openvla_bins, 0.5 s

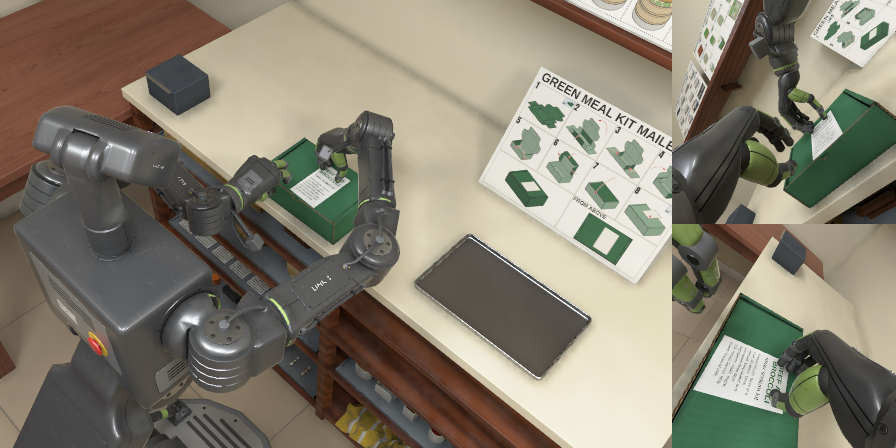R -10 -119 1613, -5 65 76, -58 -64 50, 34, tips 14 23 124, 21 72 125, 4 71 125, -12 72 122, -27 74 109. L -124 -84 1517, 21 1 98, -65 75 13, 18, tips 15 -31 125, 24 -64 125, 6 -64 125, -10 -40 66, -21 -39 60. Base. Camera 2084, 5 -65 -76

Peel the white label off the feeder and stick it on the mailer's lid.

131 125 130 128 128 128 97 128 127 129 128 128 128 128 129 129 128 128 128 128 128 128 128 128 128 128 128 128 49 128 128 128 128 128 128 128 128 128 128 128 128 128 128 128 128 128 128
